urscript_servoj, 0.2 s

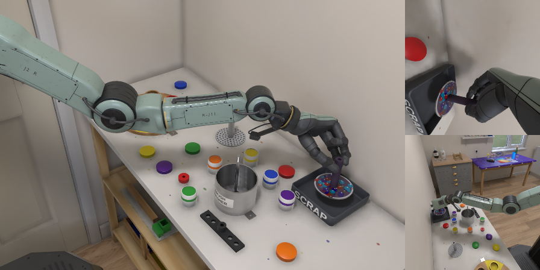R joints 32 47 51 -9 -36 -57, 794 -505 128, 13 -80 -59, 99 16 0, 12, tips 20 40 148, 31 72 150, 8 71 150, -14 52 67. Torso joints 625. Base. Camera 78 -927 796, 45 65 -61, 83 -56 2
servoj([0.5582, 0.8171, 0.8928, -0.1492, -0.6349, -0.9935])
rq_move(228)
set_thumb([0.020, 0.040, 0.148])
set_index([0.031, 0.072, 0.150])
set_middle([0.008, 0.071, 0.150])
set_ring([-0.014, 0.052, 0.067])
set_torso([0.625])
set_base([0.000, 0.000, 0.0000])

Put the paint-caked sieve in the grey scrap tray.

servoj([0.5622, 0.8227, 0.8707, -0.1244, -0.6248, -0.9921])
rq_move(254)
set_thumb([0.021, 0.051, 0.145])
set_index([0.030, 0.066, 0.148])
set_middle([0.007, 0.065, 0.147])
set_base([0.000, 0.000, 0.0001])
